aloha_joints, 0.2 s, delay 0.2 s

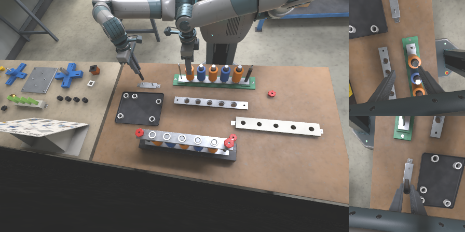R joints 136 74 -113 117 -69 103 -48, 444 -447 154, 0 0 -100, 100 1 0, 17. L joints 132 -3 -102 96 -48 74 -1, 427 -155 178, 0 -2 -100, -100 -1 0, 68. Torso joints 511. Base. Camera 964 -33 844, -36 -21 -91, -17 97 -16
[2.304, -0.058, -1.786, 1.673, -0.840, 1.284, -0.018, 0.53, 2.377, 1.290, -1.973, 2.038, -1.213, 1.804, -0.835, 0.14, 0.511, 0.000, 0.000, 0.000]

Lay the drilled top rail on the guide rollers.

[2.182, 0.025, -1.888, 1.610, -0.948, 1.292, -0.174, 0.53, 2.457, 1.107, -1.917, 2.110, -1.017, 1.767, -0.594, 0.00, 0.512, 0.000, 0.000, 0.000]
